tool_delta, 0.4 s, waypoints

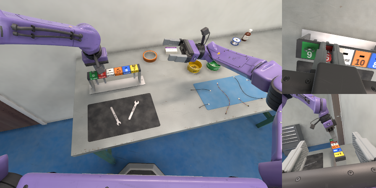R 119 375 478, -98 -16 -11, -11 0 99, 94. L -193 470 455, -6 97 25, 97 0 22, 15. Camera 600, 0 83 55, 100 0 0

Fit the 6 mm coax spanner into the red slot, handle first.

R500500500 L499500502500500500518
